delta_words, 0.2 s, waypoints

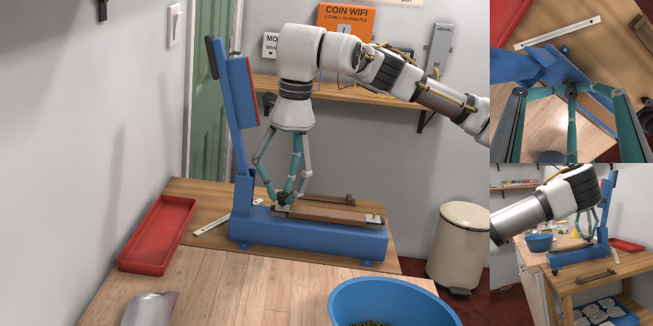R 110 446 911, 0 100 0, 100 0 8, 19, tips 0 -17 199, 15 7 199, -13 9 199. Camera 545, 3 39 92, 100 -8 0

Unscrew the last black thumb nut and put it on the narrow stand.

R up 10 ccw 10 close 15t500510497i488492495m511490495
